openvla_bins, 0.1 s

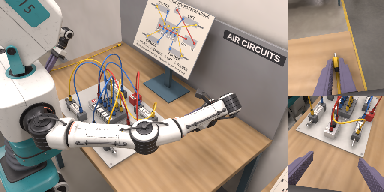R 144 117 1138, -52 35 78, 58 -52 63, 110. L -583 -148 1719, -52 84 15, -63 -49 60, 14. Base. Camera 1000, 0 -77 -64

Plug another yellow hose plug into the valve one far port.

128 128 128 128 128 128 219 137 128 120 124 140 126 1 128 128 128
